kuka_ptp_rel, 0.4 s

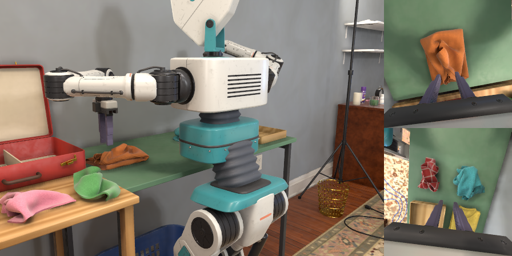R joints 110 65 -86 94 -80 112 -60, 436 -389 243, 0 0 -100, 100 1 0, 33. L joints 91 50 -88 106 -89 93 -36, 447 227 95, 0 0 -100, -100 5 0, 46. Torso joints 311. Base. Camera -755 853 421, 73 -66 -20, -67 -74 0

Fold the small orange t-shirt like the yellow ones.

L: PTP_REL {A1 -3.55, A2 0.19, A3 -1.53, A4 0.11, A5 -3.38, A6 -3.55, A7 2.45}
L: GRIP(42.8)
